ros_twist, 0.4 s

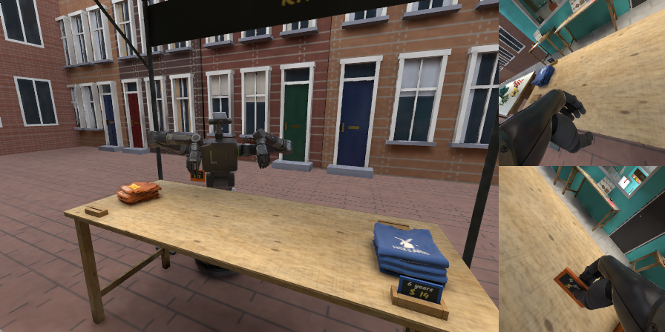R 487 -141 183, 0 0 -100, 99 -16 0, 0, tips 16 37 124, 21 54 125, 4 51 124, -12 48 120, -27 50 109. L 461 270 213, 0 0 -100, -100 -6 0, 37, tips 15 -21 124, 21 -72 125, 4 -73 125, -13 -73 122, -27 -75 110. Base. Camera 1907 25 545, -97 11 -22, 12 99 0

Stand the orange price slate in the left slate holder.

right_twist: {linear: {x: 0.000, y: 0.000, z: 0.000}, angular: {x: 0.00, y: 0.00, z: 0.00}}
right_gripper: {position: 0.000}
right_thumb: {thumb_x: 0.000, thumb_y: 0.000, thumb_z: 0.000}
right_index: {index_x: 0.000, index_y: 0.000, index_z: 0.000}
right_middle: {middle_x: 0.000, middle_y: 0.000, middle_z: 0.000}
right_ring: {ring_x: 0.000, ring_y: 0.000, ring_z: 0.000}
right_little: {little_x: 0.000, little_y: 0.000, little_z: 0.000}
left_twist: {linear: {x: 0.000, y: 0.000, z: 0.000}, angular: {x: 0.00, y: 0.00, z: 0.00}}
left_gripper: {position: 0.037}
left_thumb: {thumb_x: 0.000, thumb_y: 0.000, thumb_z: 0.000}
left_index: {index_x: 0.000, index_y: 0.000, index_z: 0.000}
left_middle: {middle_x: 0.000, middle_y: 0.000, middle_z: 0.000}
left_ring: {ring_x: 0.000, ring_y: 0.000, ring_z: 0.000}
left_little: {little_x: 0.000, little_y: 0.000, little_z: 0.000}
cmd_vel: {linear: {x: 0.002, y: -0.152}, angular: {z: 0.156}}
